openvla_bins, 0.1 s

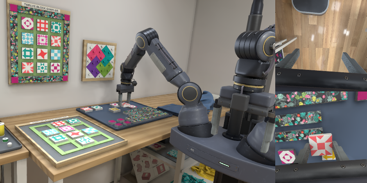R -86 73 1381, -9 98 20, -72 7 -69, 56. L 248 114 532, -9 98 19, 70 20 -69, 110. Base. Camera 421, 9 -98 -19

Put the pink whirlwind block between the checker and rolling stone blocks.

119 130 111 128 127 128 118 128 128 128 128 128 128 255 128 128 128
